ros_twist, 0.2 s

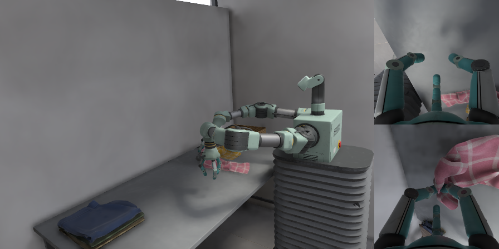R 701 99 904, 47 21 -86, -85 39 -37, 34, tips 0 -4 144, 10 8 146, -50 29 147. L 437 391 894, 0 0 -100, 94 34 0, 56, tips 0 36 147, 31 -18 146, -31 -18 147. Base. Camera -325 1475 1492, 62 -75 -24, -78 -62 -8

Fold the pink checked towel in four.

right_twist: {linear: {x: 0.047, y: 0.034, z: -0.033}, angular: {x: 0.04, y: -0.21, z: 0.12}}
right_gripper: {position: 0.019}
right_thumb: {thumb_x: 0.000, thumb_y: 0.000, thumb_z: 0.000}
right_index: {index_x: 0.000, index_y: 0.000, index_z: 0.000}
right_middle: {middle_x: 0.000, middle_y: 0.000, middle_z: 0.000}
left_twist: {linear: {x: 0.000, y: 0.000, z: 0.000}, angular: {x: 0.00, y: 0.00, z: 0.00}}
left_gripper: {position: 0.056}
left_thumb: {thumb_x: 0.000, thumb_y: 0.000, thumb_z: 0.000}
left_index: {index_x: 0.000, index_y: 0.000, index_z: 0.000}
left_middle: {middle_x: 0.000, middle_y: 0.000, middle_z: 0.000}
cmd_vel: {linear: {x: 0.000, y: 0.000}, angular: {z: 0.00}}
